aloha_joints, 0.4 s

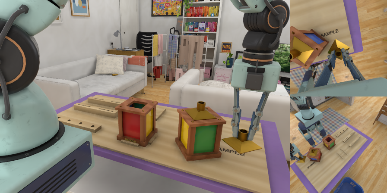R joints 39 35 -10 99 9 46 -53, 382 -372 136, 1 0 -100, -2 -100 0, 23. Torso joints 403. Base. Camera -166 -337 406, 85 40 -34, 42 -91 0
[0.681, 0.616, -0.179, 1.728, 0.152, 0.805, -0.917, 0.17, 0.403, 0.000, 0.000, 0.000]

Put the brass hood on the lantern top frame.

[0.567, 0.433, -0.223, 1.765, 0.113, 0.953, -0.721, 0.00, 0.403, 0.000, 0.000, 0.000]
